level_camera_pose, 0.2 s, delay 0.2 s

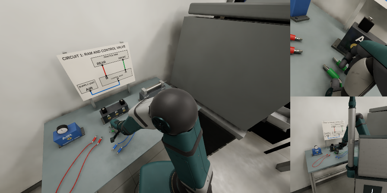R -219 649 331, -25 97 0, -60 -15 78, 16, tips 17 25 106, 17 69 107, 6 43 74. Base. Camera 658, 0 69 72, 100 0 0
R445662333475597500440485578016t500500500i500500500m500500500 B500500500

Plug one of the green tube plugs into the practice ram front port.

R445665333474597500440484578016
